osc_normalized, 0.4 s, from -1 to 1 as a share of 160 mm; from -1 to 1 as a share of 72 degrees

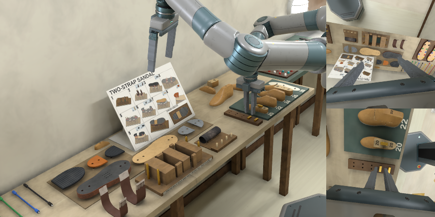R 449 -44 43, 0 0 -100, -96 30 0, 24. L 623 501 490, 20 0 -98, 0 100 0, 128. Base. Camera -22 1701 1001, 42 -78 -46, -89 -44 -8

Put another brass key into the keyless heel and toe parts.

[-0.001, 0.009, -0.093, 0.000, 0.000, 0.000, 0.62, 0.000, 0.000, 0.000, 0.000, 0.000, 0.000, -1.00, 0.000, 0.000, 0.000]
